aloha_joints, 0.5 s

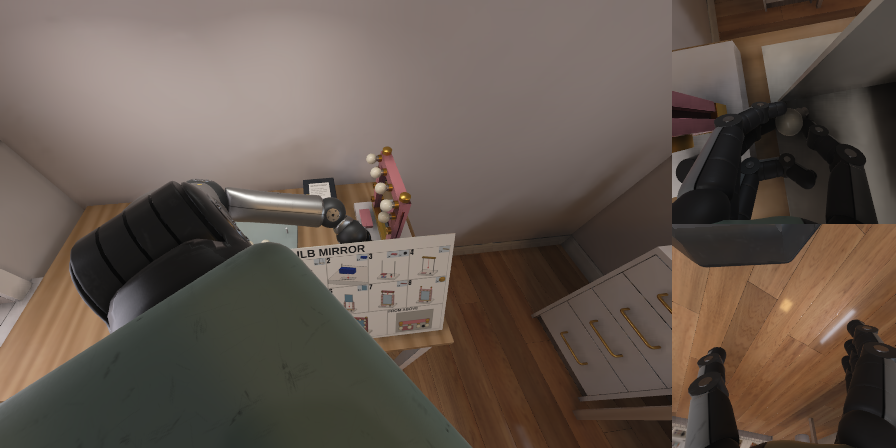R joints 10 25 -115 39 -2 -18 111, 92 -351 411, 0 -12 -99, 100 4 -1, 126, tips 0 -79 143, 23 77 145, 0 78 144, -23 78 145. L joints 10 57 -41 108 -40 -26 139, 463 228 792, 37 -35 -86, -75 -66 -6, 27, tips 0 28 147, 23 -6 143, 0 -16 147, -23 22 98. Torso joints 808. Base. Head 49 53. Camera 102 56 1526, 40 45 -80, 75 -66 0
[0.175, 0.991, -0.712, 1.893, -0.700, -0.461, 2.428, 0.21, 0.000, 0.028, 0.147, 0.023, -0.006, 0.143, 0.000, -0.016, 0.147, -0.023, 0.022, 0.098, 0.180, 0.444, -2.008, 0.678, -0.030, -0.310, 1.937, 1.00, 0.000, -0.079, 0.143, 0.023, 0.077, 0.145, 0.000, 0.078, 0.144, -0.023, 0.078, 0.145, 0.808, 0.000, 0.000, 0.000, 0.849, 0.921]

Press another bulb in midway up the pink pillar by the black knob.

[0.152, 1.058, -0.682, 1.930, -0.707, -0.420, 2.454, 0.09, 0.000, 0.025, 0.147, 0.023, -0.004, 0.142, 0.000, -0.013, 0.146, -0.023, 0.022, 0.098, 0.180, 0.444, -2.008, 0.678, -0.030, -0.310, 1.937, 1.00, 0.000, -0.080, 0.143, 0.023, 0.077, 0.145, 0.000, 0.078, 0.144, -0.023, 0.078, 0.145, 0.808, 0.000, 0.000, 0.000, 0.847, 0.921]
